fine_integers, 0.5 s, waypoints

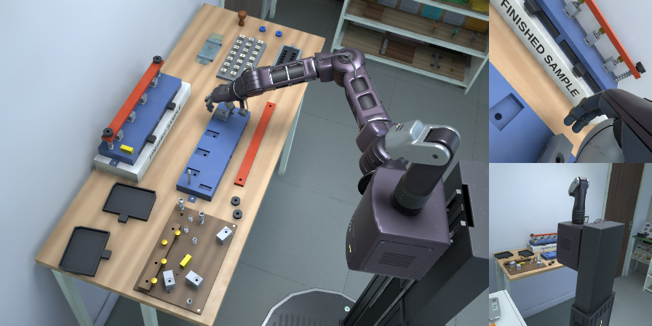R 498 -473 66, -2 -17 -99, 98 -17 0, 49, tips 12 8 104, 20 70 105, 5 70 105, -8 33 53, -18 33 49. Base. Camera 381 614 1284, 1 -59 -80, -99 -13 8
49798,-47303,6581,23165,19428,-1919,4945,1240,821,10442,1995,7008,10541,541,7045,10543,-812,3259,5344,-1832,3278,4897,0,0,0

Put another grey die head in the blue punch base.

48799,-28599,8098,18387,23725,-1537,4933,1248,776,10442,1994,6989,10540,537,7096,10545,-795,3311,5460,-1786,3299,4894,0,-1,0
